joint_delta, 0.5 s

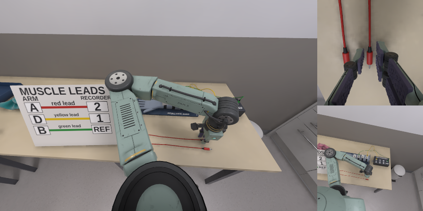R joints -29 101 83 140 -95 -85 -17, 480 -221 29, 10 -5 -99, 99 -8 11, 21. Torso joints 601. Base. Camera 236 1 530, 68 1 -73, 1 -100 0

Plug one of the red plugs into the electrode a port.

R502493515501517505500500 B500500500
